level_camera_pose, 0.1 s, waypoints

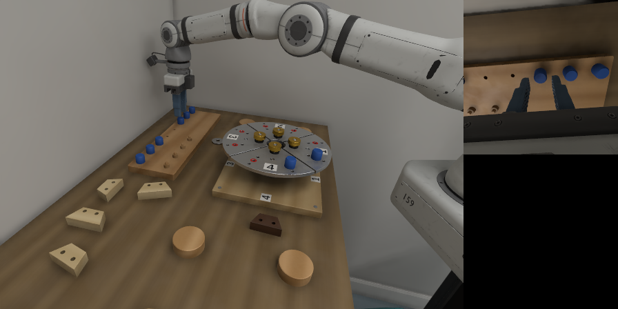R -146 325 813, 0 100 0, 24 0 97, 32. Base. Camera 388, 3 51 86, 100 -6 0
R463581453500600500524500597032 B500500500

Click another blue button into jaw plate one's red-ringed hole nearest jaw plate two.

R463586453501600500524500597032 B499500500
